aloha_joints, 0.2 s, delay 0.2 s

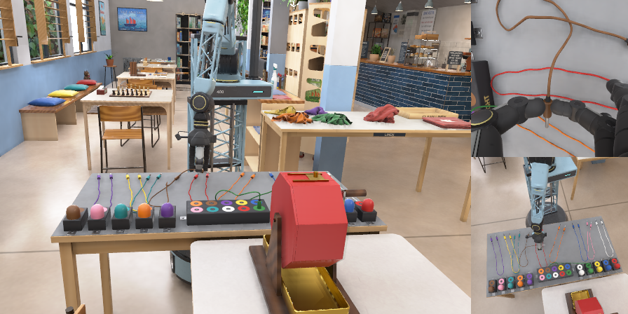R joints 19 48 -7 121 96 5 72, 589 -252 92, 19 -8 -98, -96 20 -20, 6, tips 0 -18 157, 30 95 176, 0 11 160, -30 95 176. Torso joints 641. Base. Camera 1984 -549 614, -91 29 -31, 30 95 4
[0.336, 0.834, -0.128, 2.116, 1.682, 0.094, 1.261, 0.04, 0.000, -0.018, 0.157, 0.030, 0.095, 0.176, 0.000, 0.011, 0.160, -0.030, 0.095, 0.176, 0.641, 0.000, 0.000, 0.000]

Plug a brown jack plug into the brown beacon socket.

[0.100, 0.874, -0.398, 2.129, 2.052, 0.202, 0.930, 0.00, 0.000, -0.012, 0.154, 0.030, 0.095, 0.176, 0.000, 0.002, 0.155, -0.030, 0.095, 0.176, 0.642, 0.000, 0.000, 0.000]
